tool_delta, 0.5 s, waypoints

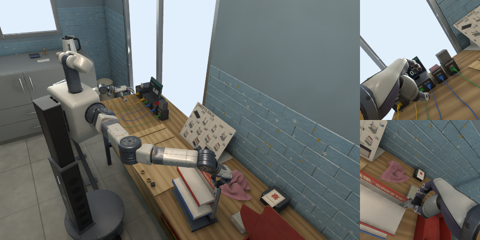R 234 855 740, 1 100 1, 91 -1 42, 21, tips 15 28 124, 24 63 125, 6 63 125, -10 43 56, -22 42 51. L -359 985 1727, 58 79 18, -72 61 -33, 70, tips 15 -5 125, 24 -89 126, 7 -89 125, -10 -40 66, -22 -39 60. Base. Camera 1176, 3 57 82, 100 -6 0

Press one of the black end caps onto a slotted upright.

R500503513501498499485t502519494i499490497m499491496r500500500l500500500 L500500500500500500499t500500500i500500500m500500500r500500500l500501500 B500500500
